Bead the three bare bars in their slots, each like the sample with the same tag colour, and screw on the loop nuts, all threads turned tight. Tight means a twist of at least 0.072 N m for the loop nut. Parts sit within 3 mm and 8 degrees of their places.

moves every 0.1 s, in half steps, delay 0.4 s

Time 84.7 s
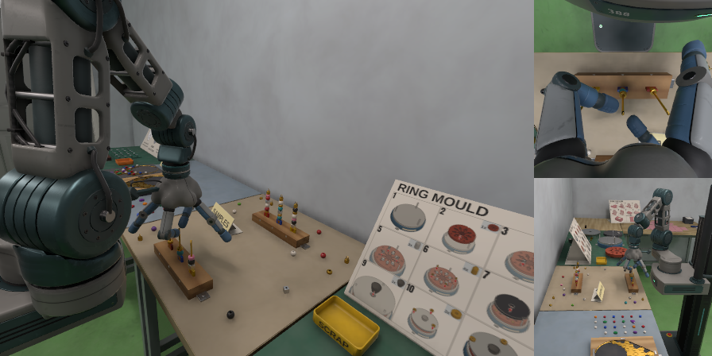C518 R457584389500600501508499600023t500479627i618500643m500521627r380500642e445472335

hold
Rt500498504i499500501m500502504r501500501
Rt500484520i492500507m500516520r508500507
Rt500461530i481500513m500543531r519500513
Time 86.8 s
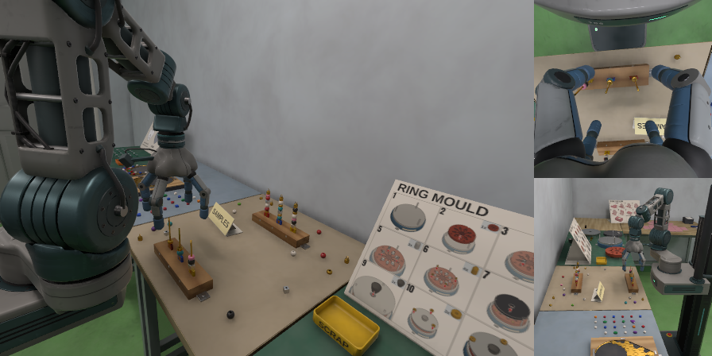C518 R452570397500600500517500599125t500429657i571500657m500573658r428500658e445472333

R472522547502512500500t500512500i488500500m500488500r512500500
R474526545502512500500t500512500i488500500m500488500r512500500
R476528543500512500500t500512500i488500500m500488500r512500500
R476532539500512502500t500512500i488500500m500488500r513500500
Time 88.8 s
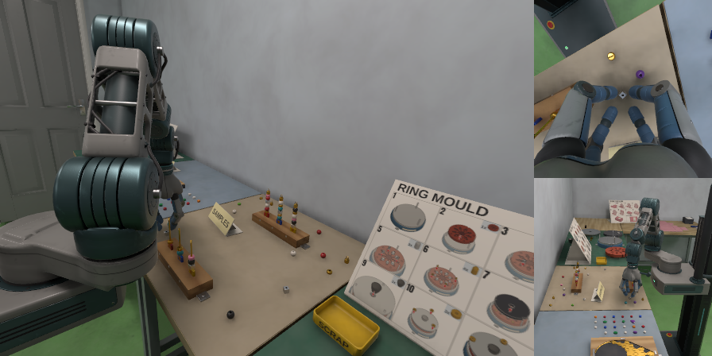C518 R434597428500600500550500586033t500474658i527500658m500527658r473500658e443483376

Rt500505500i495500500m500495500r506500500
Rt500503499i496500499m500496499r504500499
Rt500508496i488500494m500487494r512500494
Rt500503499i496500498m500496498r504500498
R500502500t500503499i495500498m500495498r506500498
R502512500t500499501i500500501m500501501r500500501
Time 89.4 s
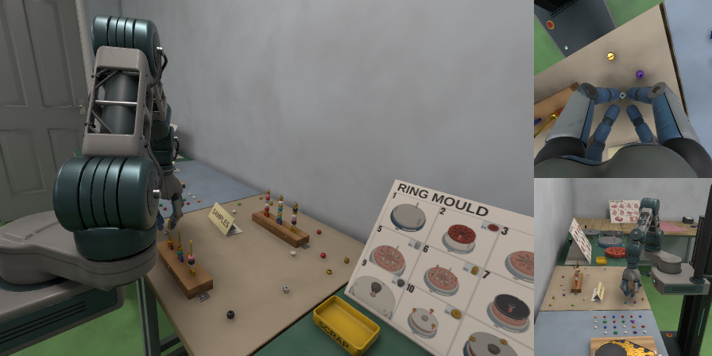C518 R434598428500600500550500586024t500479658i522500658m500522658r479500658e443483377

R502524500t500497501i503500502m500504502r496500502
R500528500t500495502i506500503m500506503r493500503
R500526500
R500518500r496500501
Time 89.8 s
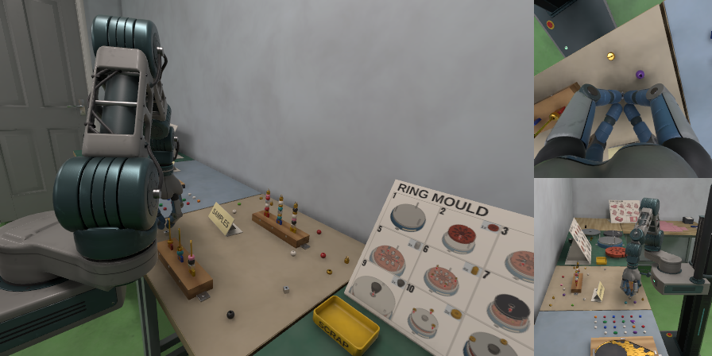C518 R434598429500600500550500586012t500484656i516500655m500515655r486500655e443483377

R500510500t500499500
Rm500501500
hold
hold
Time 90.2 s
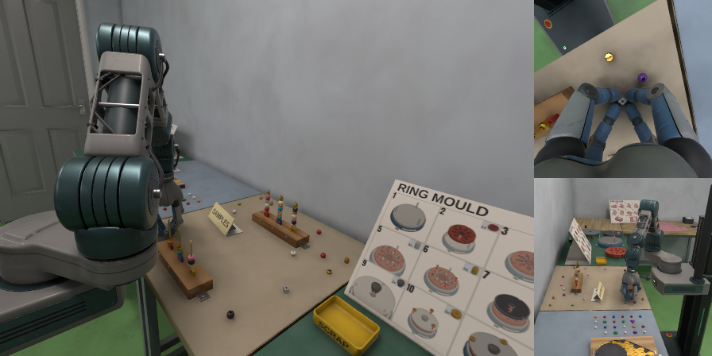C518 R434604429500600500550500587022t500479658i520500657m500520657r480500657e443485380

Rt500505500i495500500m500495500r505500500
hold
Rt500505500i495500500
Rt500505500i495500500m500495500r505500500
Rt500505500i495500500m500495500r505500500
Rt500505500i495500500m500495500r505500500
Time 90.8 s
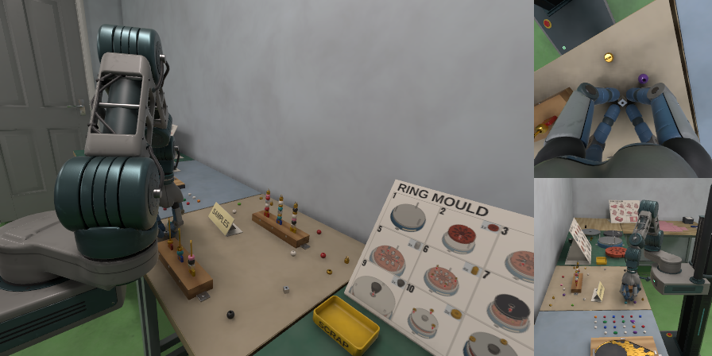C518 R434604429500600500550500587022t500480657i520500657m500520657r480500657e443486381

Rt500501499i499500499m500498499r501500499
Rt500504497i494500496m500494496r506500496
Ri493500496m500493496r507500496
Ri494500497
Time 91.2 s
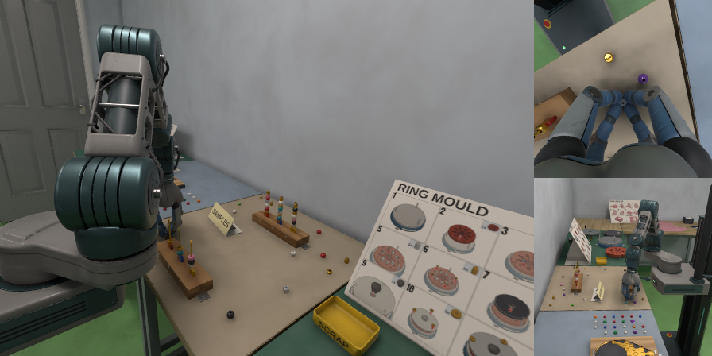C518 R434604429500600500550500586010t500486658i514500658m500515658r485500658e443486381

Rr506500497
hold
hold
R500478500
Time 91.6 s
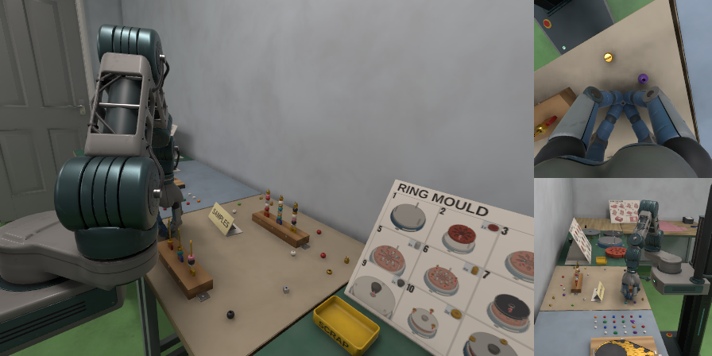C518 R434604429500600500550500586008t500487657i513500657m500514657r486500657e443486381

R502454498
R504428492500504500500
R509414484498510500500
R517408469498512500500
R528412453498512500500
R537426436500512500500
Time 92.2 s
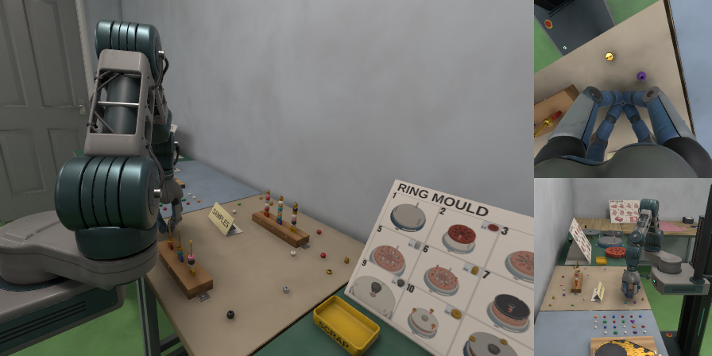C518 R434600429500600500550500587008t500487657i513500657m500514657r486500657e443484378

R546442424498512500500e503480398
R550458414498510500500
R552470410498510500500
R552484412498512500500
